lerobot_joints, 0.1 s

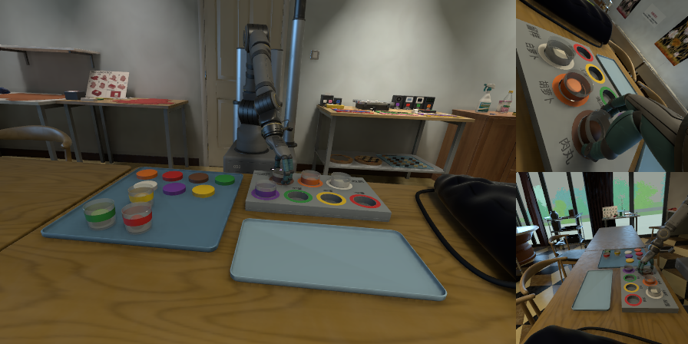R joints 19 2 33 135 38 9 -46, 421 125 38, 0 1 -100, 91 41 0, 47, tips 14 8 105, 20 68 106, 5 68 105. Torso joints 396. Base. Camera 1076 102 299, -93 -6 -36, -9 100 4
{"j1.pos": 18.7, "j2.pos": 1.6, "j3.pos": 33.0, "j4.pos": 135.1, "j5.pos": 38.0, "j6.pos": 8.8, "j7.pos": -45.7, "grip.pos": 59, "thumb_x.pos": 13.5, "thumb_y.pos": 7.8, "thumb_z.pos": 104.6, "index_x.pos": 20.2, "index_y.pos": 68.0, "index_z.pos": 105.6, "middle_x.pos": 5.5, "middle_y.pos": 67.8, "middle_z.pos": 105.0, "t1.pos": 396.1, "forward.pos": 0.0, "left.pos": 0.0, "turn_left.pos": 0.0}

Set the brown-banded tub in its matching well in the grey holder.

{"j1.pos": 17.8, "j2.pos": 0.9, "j3.pos": 32.3, "j4.pos": 135.1, "j5.pos": 33.7, "j6.pos": 9.0, "j7.pos": -40.1, "grip.pos": 63, "thumb_x.pos": 13.5, "thumb_y.pos": 5.9, "thumb_z.pos": 104.6, "index_x.pos": 20.2, "index_y.pos": 70.4, "index_z.pos": 105.6, "middle_x.pos": 5.5, "middle_y.pos": 70.3, "middle_z.pos": 105.0, "t1.pos": 396.1, "forward.pos": 0.0, "left.pos": 0.1, "turn_left.pos": 0.0}
